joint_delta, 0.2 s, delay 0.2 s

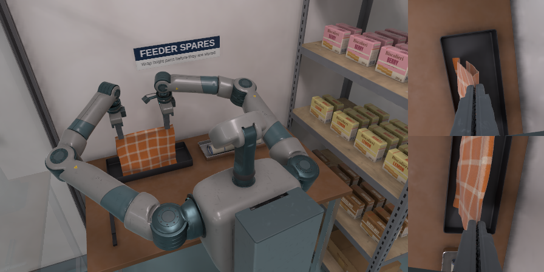R joints 108 7 -88 75 -87 95 -15, 689 34 251, 23 -3 -97, 96 -13 23, 2. L joints 102 38 -79 85 89 -99 -50, 716 251 251, 23 -4 -97, 97 -12 23, 2. Torso joints 655. Base. Camera -505 372 1024, 75 -33 -57, -43 -90 -4

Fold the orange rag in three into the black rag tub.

R445473472386461455410501 L456444470381460559431501 B500500500
